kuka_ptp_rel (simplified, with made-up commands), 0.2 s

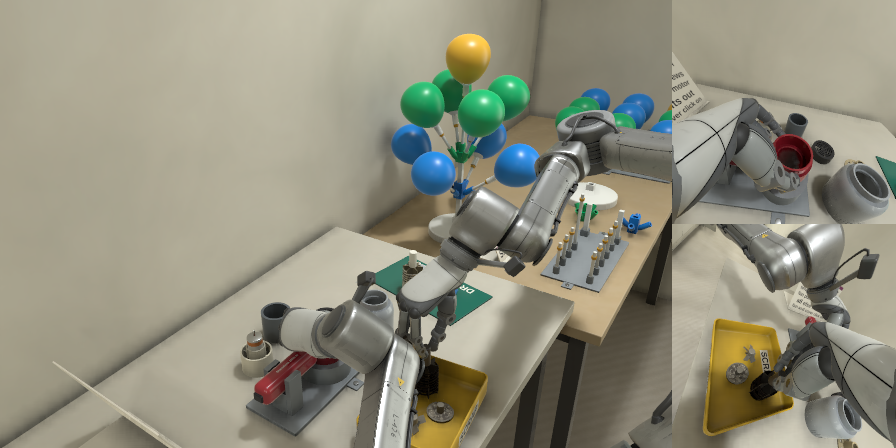R joints 70 48 -81 129 48 -54 46, 516 8 101, 0 0 -100, 50 86 0, 5, tips 17 39 134, 25 61 135, 5 60 136, -11 47 60. L joints 38 41 -51 112 16 -57 110, 687 73 101, 24 -68 -69, -94 -34 0, 40, tips 12 -11 134, 17 -87 135, 7 -48 67, -11 -47 60. Torso joints 690. Base. Camera 158 702 735, 54 -70 -46, -80 -59 -4

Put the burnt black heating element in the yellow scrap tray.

R: PTP_REL {A1 0.21, A2 0.17, A3 0.13, A4 0.23, A5 0.27, A6 -0.11, A7 0.04}
R: GRIP(0.0)
R: SET_middle({middle_x 1.0, middle_y 0.2, middle_z 0.7})
L: PTP_REL {A1 0.19, A2 0.13, A3 0.13, A4 0.25, A5 0.54, A6 -0.28, A7 0.03}
L: GRIP(24.0)
